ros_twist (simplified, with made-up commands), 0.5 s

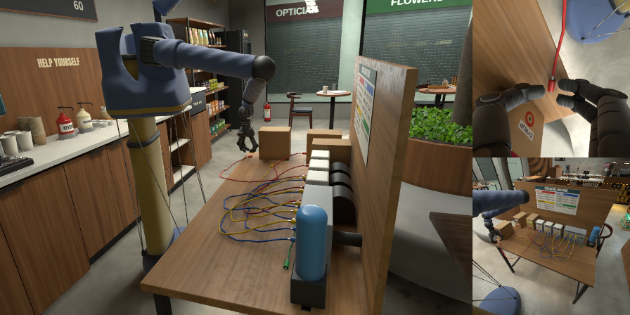R 528 20 45, 5 4 -100, -72 70 -1, 19, tips 0 -22 159, 15 20 160, -15 20 160. Base. Camera 543 -1743 637, -5 94 -34, 100 4 -5

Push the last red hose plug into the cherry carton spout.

twist: {linear: {x: 0.001, y: 0.004, z: -0.045}, angular: {x: 0.00, y: 0.00, z: 0.02}}
gripper: {position: 0.019}
thumb: {thumb_x: 0.000, thumb_y: 0.000, thumb_z: 0.000}
index: {index_x: 0.000, index_y: 0.000, index_z: 0.000}
middle: {middle_x: 0.000, middle_y: 0.000, middle_z: 0.000}
cmd_vel: {linear: {x: 0.000, y: 0.000}, angular: {z: 0.000}}
